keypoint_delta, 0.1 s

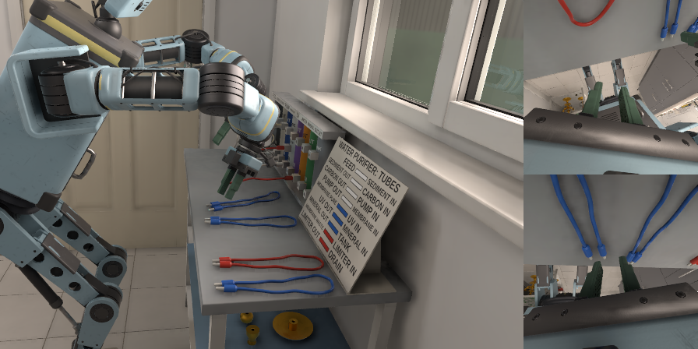R -62 465 1091, -39 87 -31, 61 -1 -79, 28. L -111 380 1313, -49 79 -37, 1 -42 -91, 28. Base. Camera 524, 3 35 94, 100 -8 0

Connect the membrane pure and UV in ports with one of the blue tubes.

R494498497499500500499500500 L500500501 B500500500
